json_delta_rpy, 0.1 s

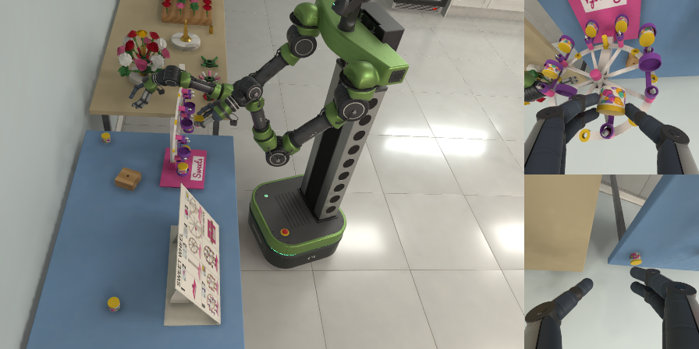R 801 -416 132, 73 8 -67, -10 99 0, 51, tips 0 -35 145, 12 34 146, -12 34 146. L 624 42 363, 58 -47 -66, 60 80 -4, 31, tips 0 24 145, 12 -24 146, -12 -24 146. Base. Camera 1037 1303 1495, -34 -59 -73, -92 38 13

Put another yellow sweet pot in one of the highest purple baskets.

{"left": {"position": {"x": 3.6, "y": -2.5, "z": 0.0}, "rotation": {"roll": 0.2, "pitch": 0.3, "yaw": 0.0}, "grip": 0.13}}
